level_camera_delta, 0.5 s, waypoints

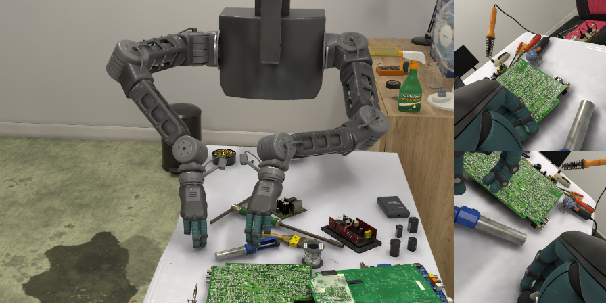R -74 807 1345, 1 100 1, 6 1 -100, 21, tips 15 29 123, 23 64 124, 6 65 124, -10 43 56. L 67 765 1281, -3 99 -10, 29 10 95, 34, tips 15 -22 124, 24 -71 126, 6 -71 125, -10 -40 66. Camera 820, 0 39 92, 100 0 0

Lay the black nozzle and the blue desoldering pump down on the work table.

R500495500499500500521t501489501i501512501m501508501r500497510 L500500500500500500499t500500500i500500500m500500500r500500500
